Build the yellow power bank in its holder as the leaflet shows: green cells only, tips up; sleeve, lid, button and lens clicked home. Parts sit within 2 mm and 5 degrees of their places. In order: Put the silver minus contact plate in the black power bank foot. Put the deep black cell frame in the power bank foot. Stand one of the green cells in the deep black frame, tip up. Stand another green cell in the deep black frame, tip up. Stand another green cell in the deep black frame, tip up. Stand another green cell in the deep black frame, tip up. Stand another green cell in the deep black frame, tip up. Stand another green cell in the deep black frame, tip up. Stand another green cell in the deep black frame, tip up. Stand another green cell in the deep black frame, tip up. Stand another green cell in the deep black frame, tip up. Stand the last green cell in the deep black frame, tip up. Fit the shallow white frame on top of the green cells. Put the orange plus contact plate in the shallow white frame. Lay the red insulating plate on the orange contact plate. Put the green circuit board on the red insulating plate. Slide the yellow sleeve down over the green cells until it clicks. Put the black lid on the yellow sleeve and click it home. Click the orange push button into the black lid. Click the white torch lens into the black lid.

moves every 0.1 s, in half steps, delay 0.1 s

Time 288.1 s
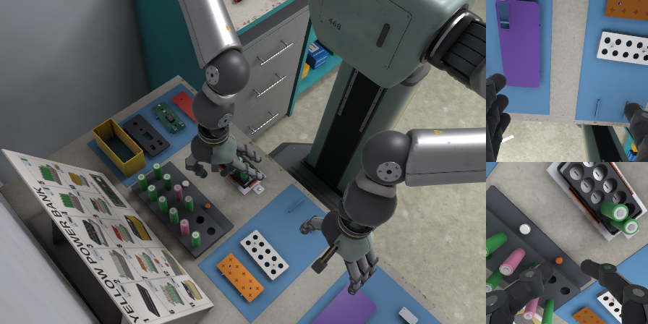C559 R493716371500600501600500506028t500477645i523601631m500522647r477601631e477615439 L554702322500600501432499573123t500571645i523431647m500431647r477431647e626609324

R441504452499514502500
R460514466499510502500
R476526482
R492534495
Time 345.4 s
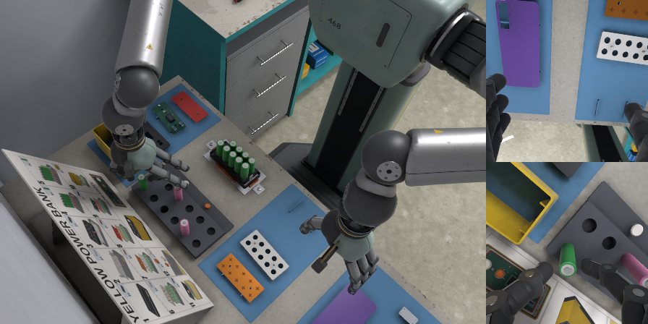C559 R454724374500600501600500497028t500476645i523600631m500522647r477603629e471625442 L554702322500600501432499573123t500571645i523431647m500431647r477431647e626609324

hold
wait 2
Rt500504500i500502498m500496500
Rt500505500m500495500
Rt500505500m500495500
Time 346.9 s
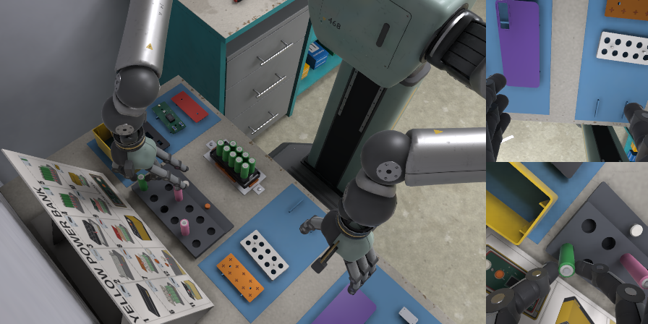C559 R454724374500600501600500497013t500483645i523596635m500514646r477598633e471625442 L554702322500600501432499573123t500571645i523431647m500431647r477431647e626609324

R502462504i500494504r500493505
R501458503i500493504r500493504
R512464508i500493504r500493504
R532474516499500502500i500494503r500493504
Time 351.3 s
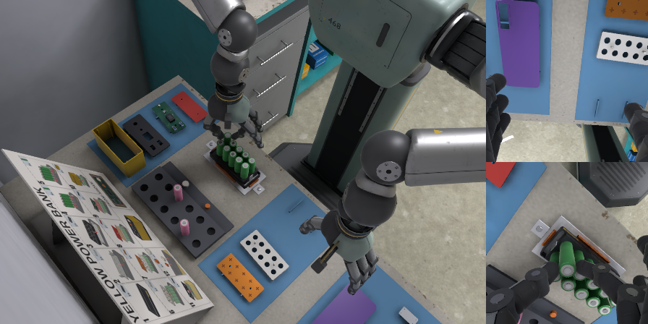C559 R503720402500600500600500498016t500483645i523578645m500517647r477579645e466617458 L554702322500600501432499573123t500571645i523431647m500431647r477431647e626609324

R499494502t500497500m500502500 L498500503
R497480505500498500500t500494500i500508496m500506500r500508496 L487512508
R491466511502494501500i500514492r500514492 L474526514500502500500
R472466525501482503500i500514492m500504500r500514492 L457542522
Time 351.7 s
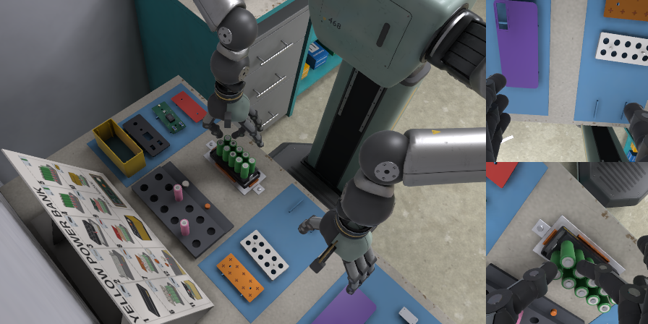C559 R502717402500600501600500499023t500479645i523581643m500520647r477583643e466615460 L552704323500600501432499573123t500571645i523431647m500431647r477431647e622610324

R456472541500468500500i500513492m500501500r500511493e492480559 L441554528500502500500
R446476549500462500500i500510493r500507494e490484570 L433564533
R445476550500462500500i500509494r500505496e492488571 L430566533500502500500
R448478547500464500500i500506495r500507494 L434564531499504502500
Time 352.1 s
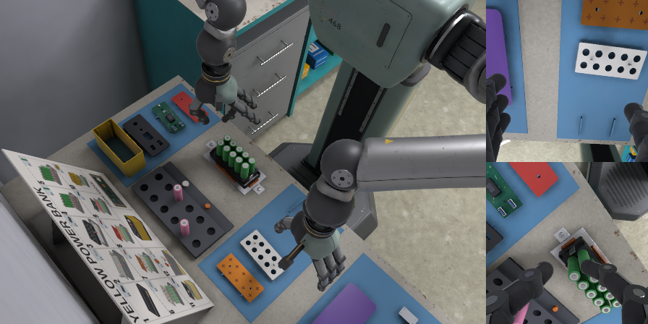C559 R494711409499600501598501519028t500476645i523596635m500522647r477595635e465612471 L540715327501600501433500574123t500571645i523431647m500431647r477431647e609614323

R448478547500462500500i500504497 L439562527
R448478547500462500500i500502498 L452548521
R449476545500464500500i500501499r500502498 L467532517
R451478545502466501500 L485514509
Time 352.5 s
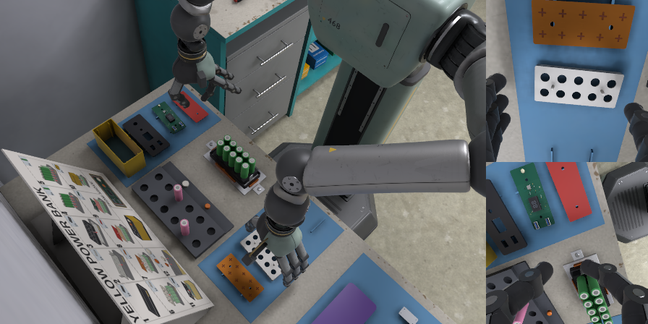C559 R482707419500600500589500546028t500476645i523603629m500522647r477601631e463612487 L527729333501600501434500575123t500571645i523431647m500431647r477431647e593621325

R458480539502468501500 L498504503
R467484531501474503500r500503497e505496532 L502498501500502500500
R477488521501482503500
R491492511500490500500 L503498499
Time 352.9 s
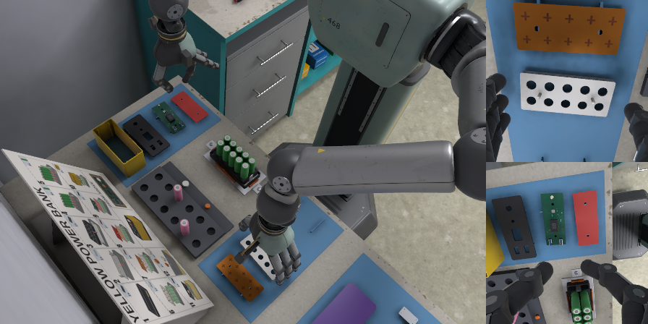C559 R472703428500600501575500566028t500476645i523599632m500522647r477600631e464612498 L524731334501600501435500576123t500571645i523431647m500431647r477431647e590622325

R498496503
R502498501
hold
hold
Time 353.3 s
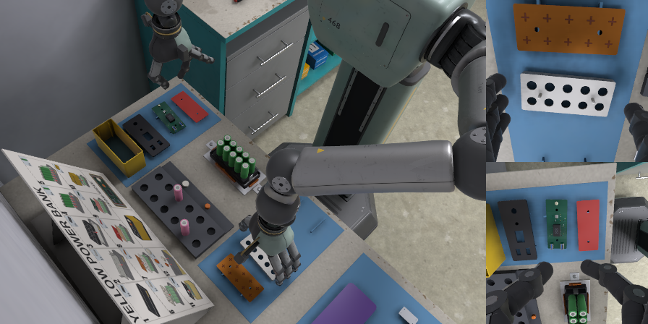C559 R470702429500600501572499569028t500476645i523599632m500522647r477601631e464612500 L525731334501600501435500576123t500571645i523431647m500431647r477431647e590622325

hold
R504498498 L503498499
L504500498
hold
hold
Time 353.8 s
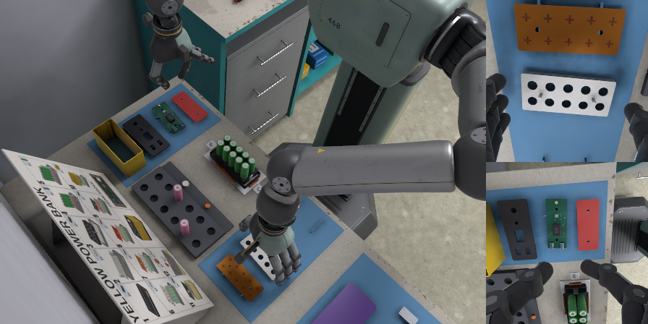C559 R470702429500600501572499569028t500476645i523599632m500522647r477601631e464612499 L525731334501600501435500576123t500571645i523431647m500431647r477431647e590622325

hold
Rt500498501i500501499m500503501r500502498
Rt500485505i500495504m500515504r500495504
Rt500470505i500485510m500531504r500489509
Rt500457500i500484510m500544499r500482511
Rt500461496i500483508r500480510
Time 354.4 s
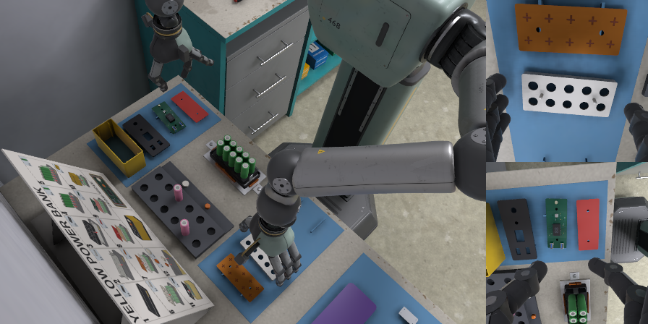C559 R470702429500600501572499569054t500464649i523592638m500536651r477594636e464612499 L525731334501600501435500576123t500571645i523431647m500431647r477431647e590622325

Rt500473495m500523496r500485507
Rt500485496i500495501m500511497
Rt500492498i500499500
Rt500496499
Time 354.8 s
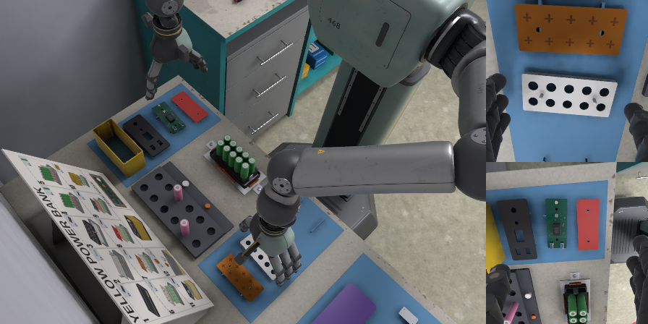C559 R470702429500600501573499569126t500427646i523575647m500573647r477575646e464612499 L525731334501600501435500576123t500571645i523431647m500431647r477431647e590622325

Rt500499499 L503504502
L505516503501504503500
L505526503e498532492
L503528502500502500500e494540491
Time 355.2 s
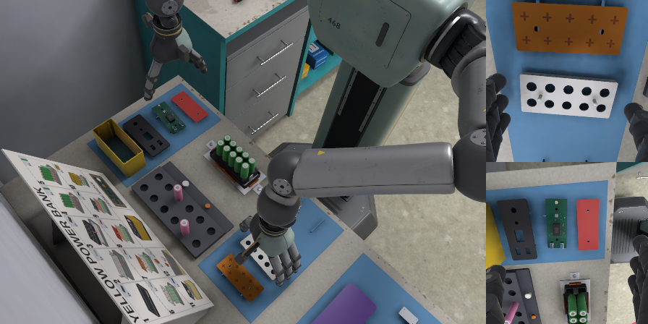C559 R470702429500600501573499569126t500425645i523574647m500574646r477574647e464612499 L525732334500600501436499577123t500571645i523431647m500431647r477431647e590623325

L503522499
hold
R503500502 L502500501
hold
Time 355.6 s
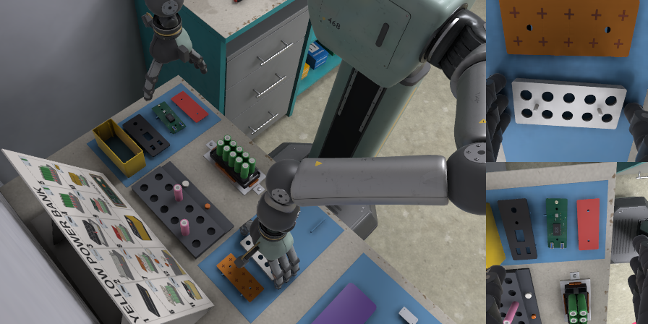C559 R470702429500600501573499569126t500425645i523574647m500574646r477574647e464612499 L525737334500600501436499577123t500571645i523431647m500431647r477431647e590629323

Lt500496500i500503500m500503500r500503500
Lt500493500i500506500m500506500r500507500
Lt500490500i500509500m500510500r500510500
Lt500490500i500511500m500511500r500511500
Lt500491500i500512500m500511500r500511500
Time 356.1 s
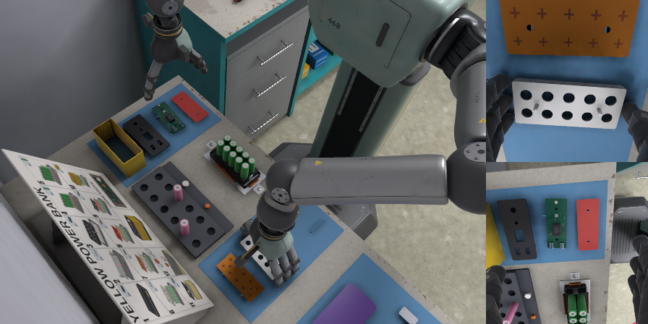C559 R470702429500600501573499569126t500425645i523574647m500574646r477574647e464612499 L525737334500600501436499577111t500565645i523435647m500436647r477436647e590629323

Lt500501501i500499500m500499500r500499500
Lt500496502i500499501m500500501r500500501
Lt500494503
Rt500504500i500496500m500496500r500496500 L503492499t500491502i500503501m500504501r500505501
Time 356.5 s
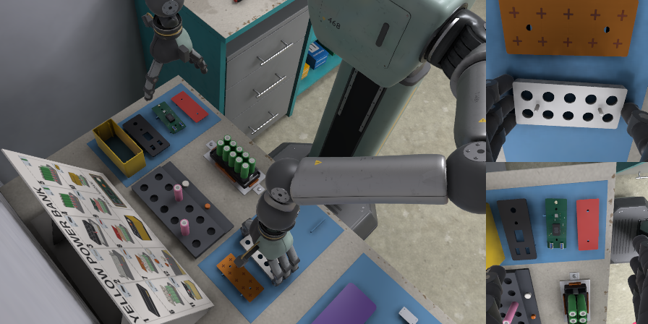C559 R470702429500600501573499569126t500425645i523574647m500574646r477574647e464612499 L525737334500600501436499577110t500566645i523438647m500438647r477438647e590628324

Rt500508500i500493500m500493500r500493500 L504480501i500504500
Rt500510500i500490500m500490500r500490500 L500470512m500505500r500506500
Rt500511500i500490500m500490500r500490500 L496464528499500502500
Rt500509500i500490500m500490500r500490500 L490456548498498503500
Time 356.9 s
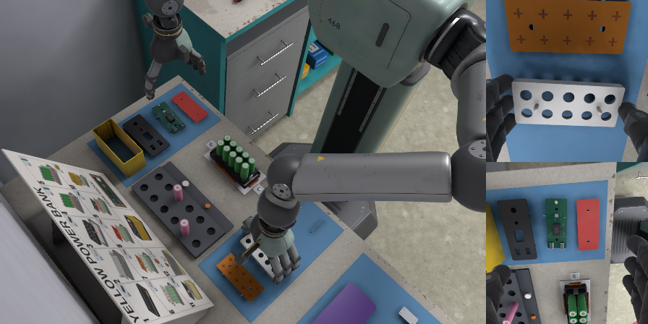C559 R470702429500600501573499569117t500432645i523567647m500567647r477567647e464612499 L525733335500600501436499577108t500564646i523438647m500439647r477439647e591627324

Rt500507500i500490500m500489500r500490500 L484448568497498505500
Rt500506500i500490500m500489500r500489500 L482444579495498504500t500495500i500504501m500504501r500503501
Rt500506500i500492500m500495500r500496500 L479440582495498504500t500496500i500504501r500503501
Rt500507500i500497500m500496500r500496500 L484452568498498503500t500503499i500502500m500502500r500503500
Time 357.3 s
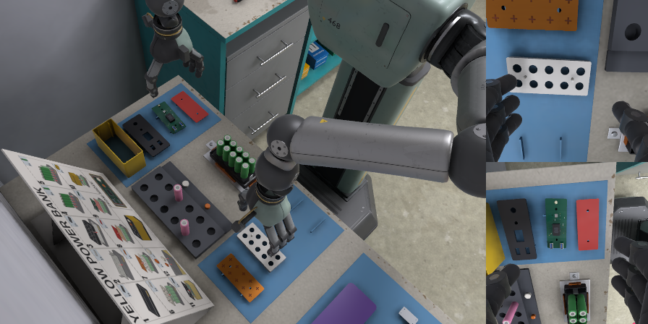C559 R470702429500600501573499569095t500441645i523554647m500553647r477554647e464612499 L521723349497600498435500576097t500558647i523442647m500443647r477444647e588621327

Rt500502500i500501500m500499500r500500499 L495478533t500500498i500503499m500503499
Ri500499500m500496500r500497500 Lt500499498
Rm500499500r500499500 Lt500498499i500499500m500499500r500499500
Rt500503499i500498499m500499500r500498500 L503500499500500500500t500497500i500501500m500501500r500502500
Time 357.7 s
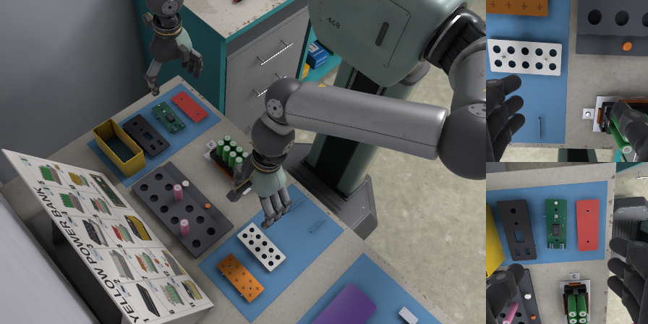C559 R470702429500600501573499569088t500445646i523551647m500550647r477551647e464612499 L519717357496600497435500576092t500557645i523446647m500447647r477447647e585617330

Rt500502500i500501500m500499500r500499500 L503498502t500501500i500499500m500498500r500498500
Rt500506500i500499500m500497500r500497500 L504504493t500504500i500497500m500496500r500495500
Rt500502500m500501500r500499500 L508512481501500498500t500508500i500493500m500492500r500491500
Rt500503500i500498500m500499500r500499500 L510524466t500511500i500490500m500489500r500489500
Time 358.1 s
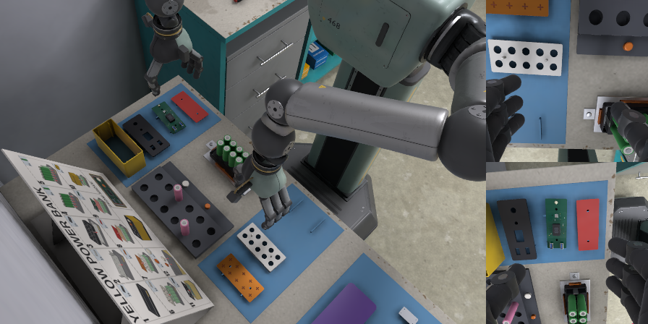C559 R470702429500600501572499569084t500447645i523550647m500548647r477549647e464612499 L519717357496600496435500576094t500557645i523445647m500445647r477445647e585617330

Rt500500499i500499500m500501500r500501500 L513534451504498498500t500511500i500489500m500489500r500489500
Rm500501500 L517540444505498496500t500509500
L517542444503500495500t500505500
L515536452502500497500m500499500
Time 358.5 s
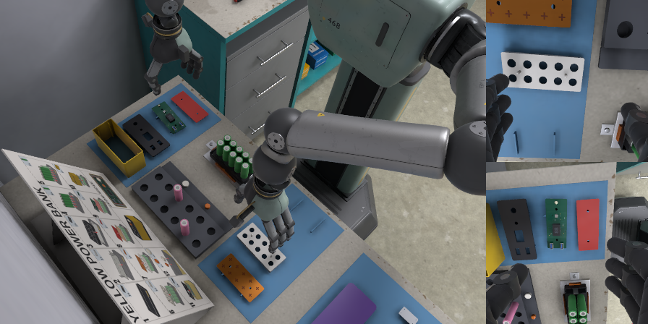C559 R470702429500600501573499569082t500449645i523549647m500548647r477549647e464612499 L522724347498600499434500575119t500569645i523432647m500432647r477432647e588622326

L510524463
L507514478500500500500
hold
Rt500500501 L503500499
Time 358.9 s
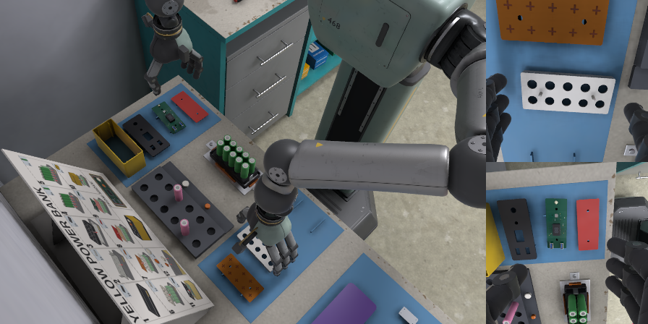C559 R470702429500600501573499569082t500449644i523549647m500549647r477549647e464612499 L524731339500600501434500575122t500571645i523431647m500431647r477431647e590626324

hold
hold
L502506501
L501518503
L501526503
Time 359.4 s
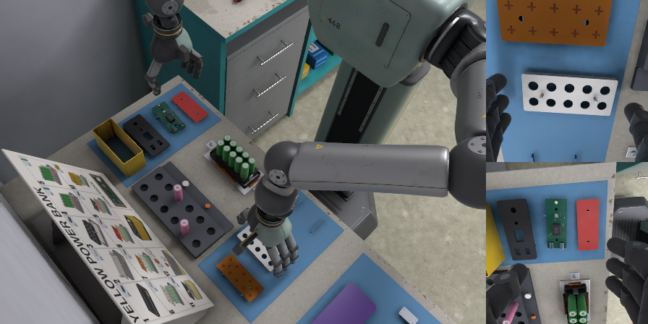C559 R470702429500600501573499569083t500449645i523549647m500549647r477549647e464612499 L524732339500600501434500575122t500571645i523431647m500431647r477431647e589627324

L502528501
L502520501
hold
hold
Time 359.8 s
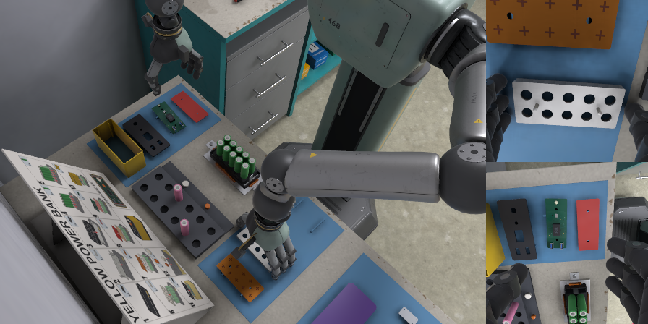C559 R470702429500600501573499569083t500449645i523549647m500549647r477549647e464612499 L523737339500600501434500575122t500571645i523431647m500431647r477431647e588630324

Lr500499500
Lt500496500i500504500m500504500r500503500
Lt500492500i500507500m500507500r500507500
Lt500490500i500510500m500510500r500510500
Lt500489500i500511500m500511500r500511500
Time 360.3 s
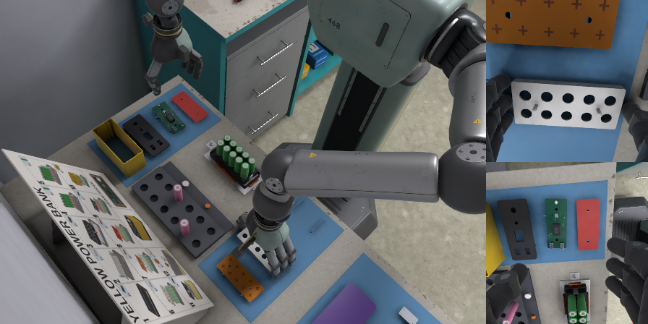C559 R470702429500600501573499569083t500449645i523549647m500549647r477549647e464612499 L523737339500600500434500575110t500565645i523437647m500437647r477436647e588630324

Lt500494500i500506500m500506500r500507500
Lt500499501i500500501m500500501r500499500
Lt500495503i500500501m500501501r500499501
Ri500501500 Lm500501501
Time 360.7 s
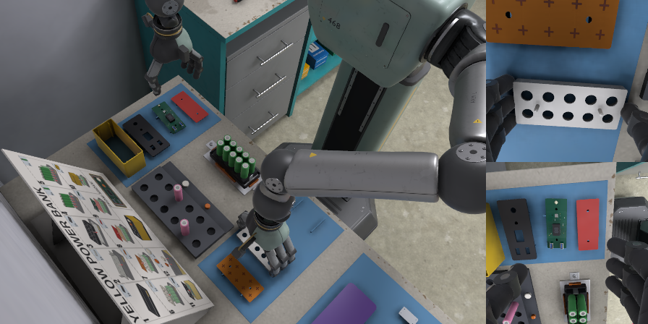C559 R470702429500600501573499569083t500449645i523549647m500549647r477549647e464612499 L523737339500600500434500575110t500566645i523439647m500439647r477438646e588630324

Rt500504500i500497500m500496500r500496500 L503492499t500491502i500505501m500505501r500505501
Rt500507500i500494500m500493500r500493500 L503480499t500492501
Rt500510500i500490500m500490500r500490500 L501470510
Rt500510500i500489500m500489500r500489500 L496464524499498502500i500505500
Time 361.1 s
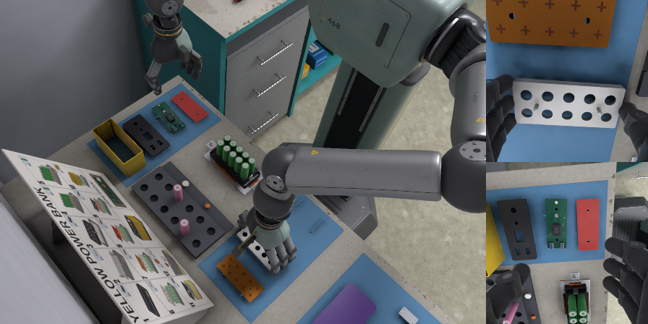C559 R470702429500600501573499569071t500454645i523544647m500543647r477543647e464612499 L523734340500600501434500575108t500565646i523439647m500439647r477439647e589628324

Ri500488500m500488500r500488500 L490456544498498503500r500503500
Rt500506500i500488500m500488500r500488500 L486450561498500503500t500493501m500505500e482466520
Rt500507500i500495500m500495500r500495500 L483442573495500504500e472462527
Rt500510500i500495500m500495500r500495500 L484440576495498504500e472466527
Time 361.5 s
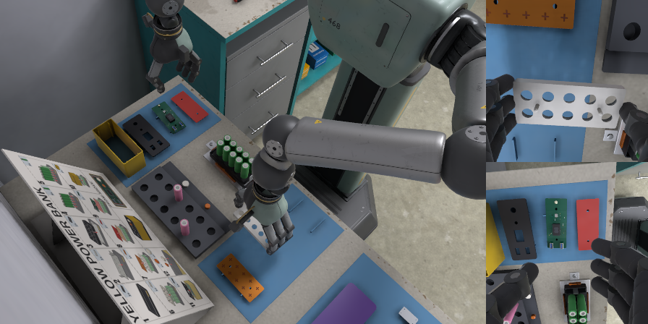C559 R470702429500600501573499569051t500462645i523531647m500531647r477531647e464612499 L520723352497600498433500575108t500565645i523439646m500439646r477439647e585621328

Rt500502499i500498499m500498499r500498499 L482446582497498505500e469470530
Rt500505499i500495499m500495499r500495499 L480456585497498505500
Ri500498500m500498500r500498500 L479476589497500505500
Rt500501500i500499500m500500501r500500501 L480494592497500505500
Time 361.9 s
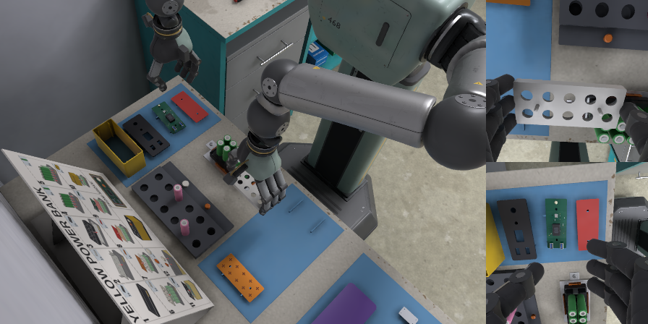C559 R470702429500600501573499569042t500468645i523528646m500527646r477527646e464612499 L515714370494600495432500574108t500565645i523439646m500439646r477439647e577615335

Rt500505499i500498500m500499500r500499500 L478506591497498505500
Rt500501500i500499500m500501500r500499500 L480512585497498505500
Rt500501500m500499500 L486512572498500503500
Rt500504500i500498500m500498500r500498500 L490508551
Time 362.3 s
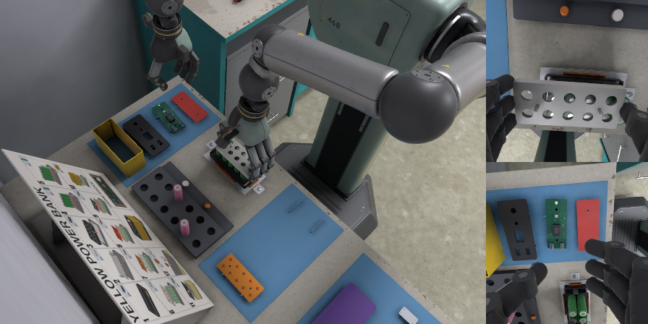C559 R470702429500600501573499569040t500470644i523527646m500527647r477527647e464612499 L511716387492599492432500573108t500565645i523439646m500439646r477439647e567616343

Rt500501500i500501500m500501500r500501500 L495504530499500502500
Ri500501500m500501500r500501500 L500502512
Rm500501500
hold
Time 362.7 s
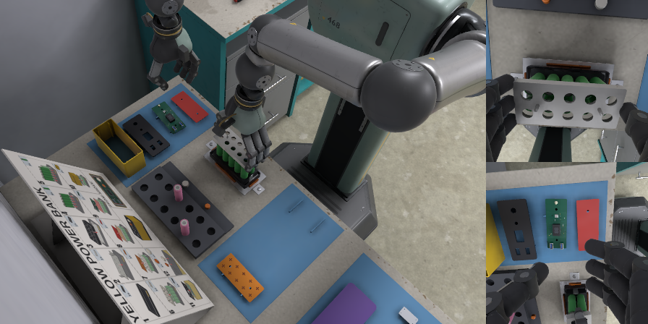C559 R470702429500600501572499569039t500471644i523527646m500527647r477527647e464612499 L509717393491599491432500573108t500565645i523439646m500439646r477439647e562617348

hold
L504500501502500501500
L507504500502498504500
L507506500
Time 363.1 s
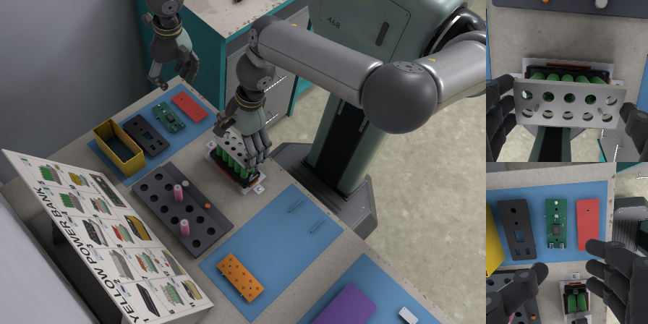C559 R470702429500600501573499569039t500471644i523527646m500527647r477527647e464612499 L510718393490599492432500573108t500565645i523439646m500439646r477439647e562617348

L504506501
L501504498
L498502496
L498502496505500496500
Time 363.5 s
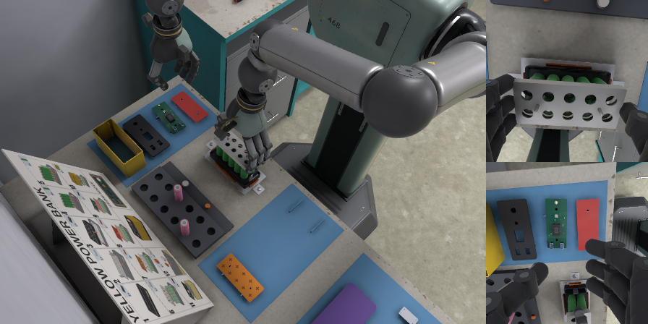C559 R470702429500600501572499569039t500471644i523527646m500527647r477527647e464612499 L510719393489599492431499572108t500565645i523439646m500439646r477439647e562618347

L501504496510500488500
L501504496514500485500
L499502497512500489500
L501500498507500493500
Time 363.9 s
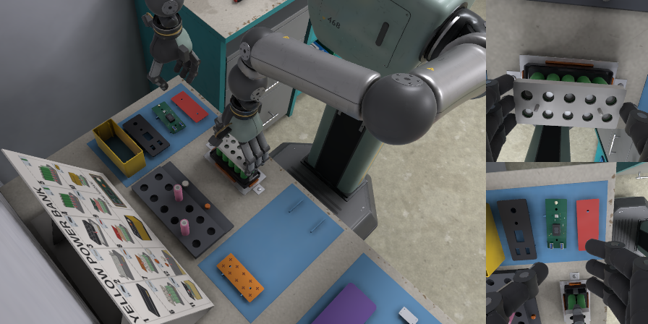C559 R470702429500600501573499569039t500471644i523527646m500527647r477527647e464612499 L509720392498600501431498572108t500565645i523439646m500439646r477439647e562621345

hold
hold
L503502502t500495501i500503501m500503501
L504506501t500499500i500501500m500501500r500501500
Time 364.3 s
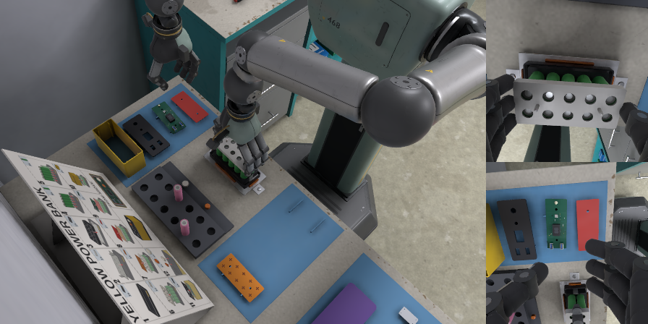C559 R470702429500600501573499569039t500471644i523527646m500527647r477527647e464612499 L509720392500600502431498572108t500565645i523439646m500439646r477439647e562622345

Lt500501500i500499500m500499500r500499500
L503500499
Lt500501500i500499500m500499500r500499500
L502496501i500499500m500499500r500498500
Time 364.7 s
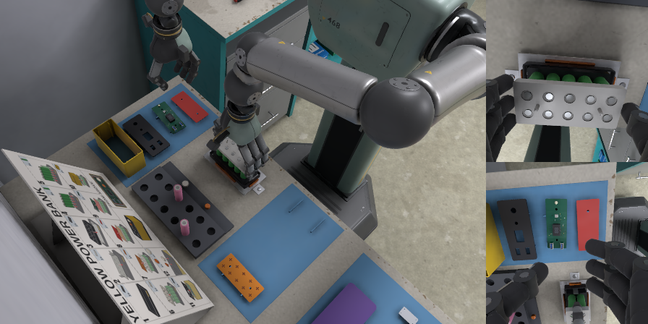C559 R470702429500600501573499569039t500471644i523527646m500527647r477527647e464612499 L509721392500600502431498572111t500567645i523438646m500438646r477438647e562622345

L502480501t500503500i500496500m500496500r500496500
L502464497500498500500t500498500i500503500m500503500r500502500
L504468479500486500500t500492500i500507500m500507500r500507500
L506480458500474500500t500487500i500511500m500511500r500511500e523488484
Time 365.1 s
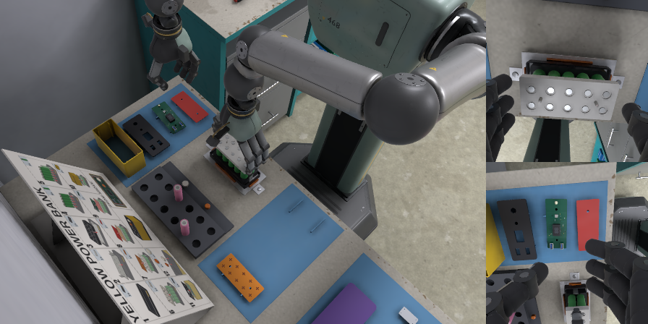C559 R470702429500600501573499569039t500471644i523527646m500527647r477527647e464612499 L509716390500600502428499569108t500565645i523440646m500440646r477439647e564619344

L505492446500468500500t500488500i500511500m500511500r500511500
L504500443500466500500t500491500i500512500m500512500r500511500
L504508443500464500500t500494500i500512500m500512500r500512500e519508479
L504510443500464500500t500494500i500512500m500512500r500512500e520494484
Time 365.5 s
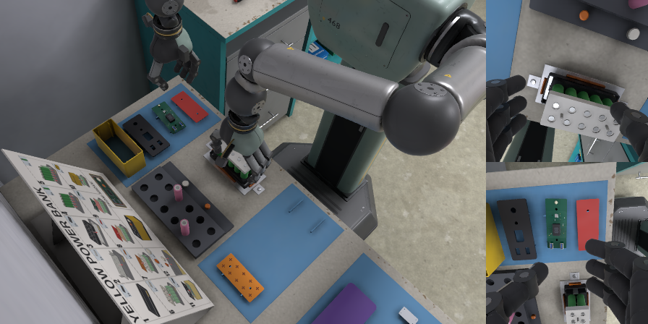C559 R470702429500600501572499569039t500471644i523527646m500527647r477527647e464612499 L510715380499600502414499552085t500555645i523452646m500452646r477451646e569619340

L504510443500464500500t500493500i500511500m500512500r500512500e519496486
L506512444500464500500t500491500i500511500m500512500r500512500
L506514444500464500500t500490500i500512500m500512500r500512500
L504512443499464502500t500490500i500505500m500505500r500505500
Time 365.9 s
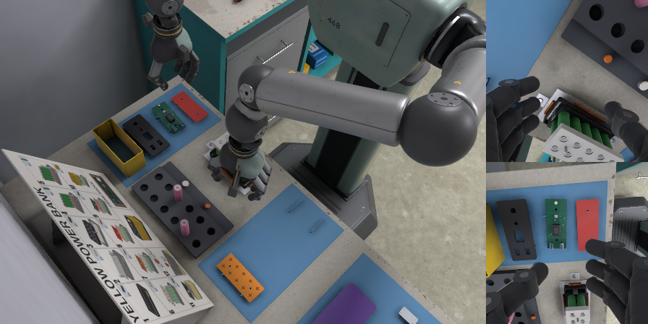C559 R470702429500600501573499569039t500471644i523527646m500527647r477527647e464612499 L510718367499600502403499526064t500548645i523465646m500466646r477465647e573619336

L504512443497464501500t500490500i500505500m500505500r500505500
L504512443498464499500t500489500i500503500r500504500
L506512444500464500500t500489500
L506512444500464500500t500498500i500502500m500502500
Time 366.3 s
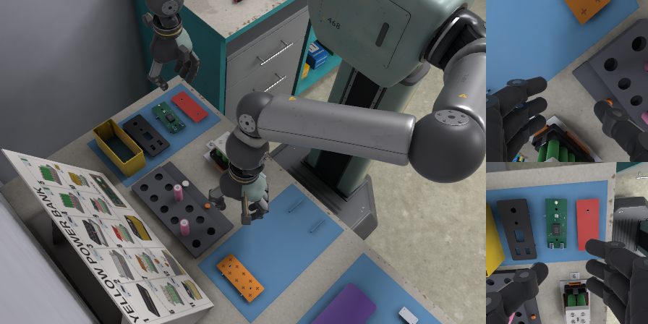C559 R470702429500600501573499569039t500471644i523527646m500527647r477527647e464612499 L510721354499600501400499498047t500536645i523471646m500472646r477471647e577623332

L504512443500464500500t500499500m500501500
L503514445500464500500t500497500
L505514446499464502500t500497499
L506512444499464502500t500494499i500502500m500502500r500502500
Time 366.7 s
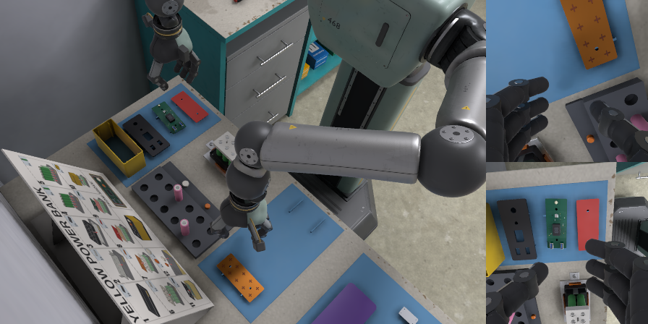C559 R470702429500600501573499569039t500471644i523527646m500527647r477527647e464612499 L510724342499600501404500470042t500533645i523473646m500473646r477473647e580627329

L504512443500464500500t500497500i500500501m500499500r500499500
L503512445500466500500t500498500i500501500m500501500r500501500
L504510447498466499500i500499500m500499500r500499500
L505510453498470499500
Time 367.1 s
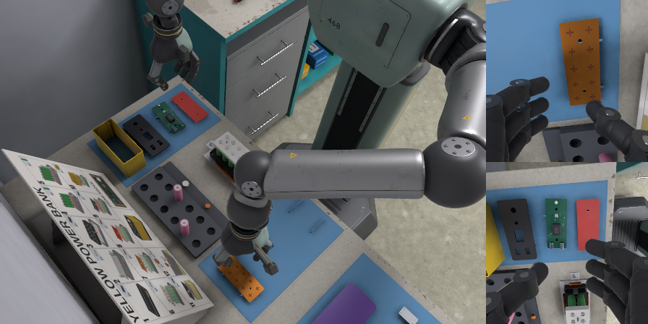C559 R470702429500600501573499569039t500471644i523527646m500527647r477527647e464612499 L511727328499600501418500443038t500529645i523473647m500473646r477473647e582632326

L504508464499476502500
L503506473499482502500
L504502486
L504500498500498500500
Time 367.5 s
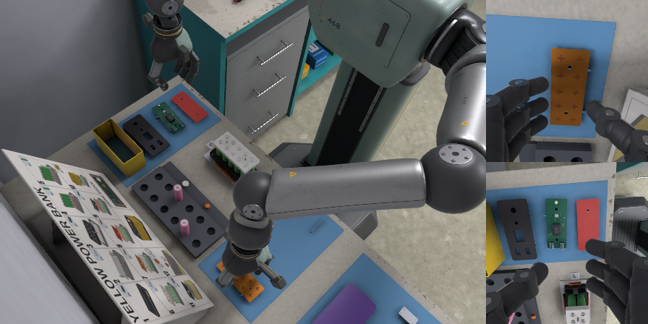C559 R470702429500600501572499569039t500471644i523527646m500527647r477527647e464612499 L511729321499600500426499433038t500529645i523473647m500473646r477473647e583634326

L502498501
hold
L502500501
L502510501
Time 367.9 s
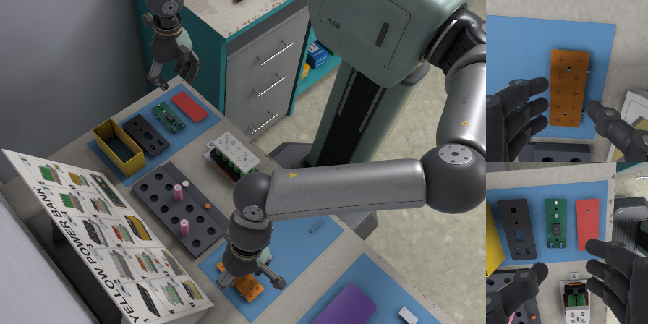C559 R470702429500600501573499569039t500471644i523527646m500527647r477527647e464612499 L511729321499600500426499432038t500529645i523473647m500473646r477473647e583634326

L502520501
L502526501e491510503
L503522499
L502512501
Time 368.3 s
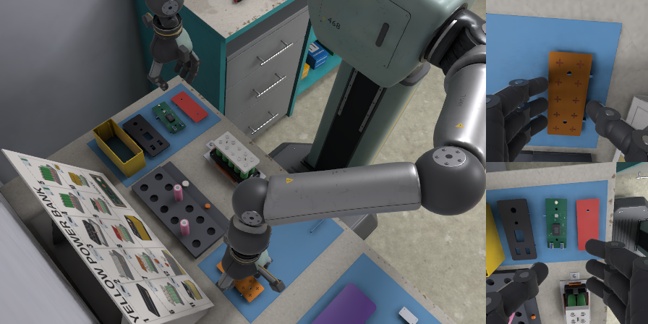C559 R470702429500600501573499569039t500471644i523527646m500527647r477527647e464612499 L511734321499600500426500432038t500529645i523473647m500473646r477473647e582635326

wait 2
Lt500499500i500502500m500501500r500502500
Lt500495500i500505500m500505500r500505500
Lt500492500i500509500m500508500r500508500
Lt500490500i500507500m500510500
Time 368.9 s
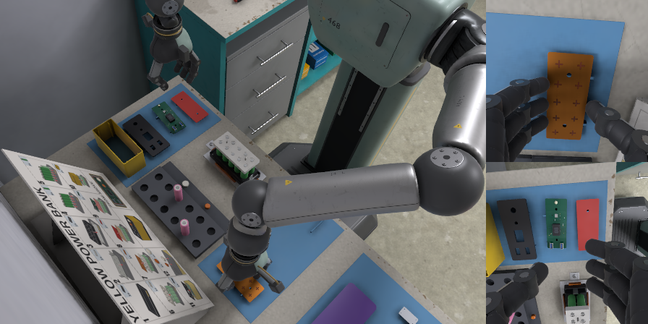C559 R470702429500600501572499569039t500471644i523527646m500527647r477527647e464612499 L511735321499600500426499432036t500528645i523474647m500474646r477474647e581636326

Lt500497500i500502500m500501500r500502500
Lt500497499i500502499m500501499r500502499
Lm500500499
hold
Lm500501500
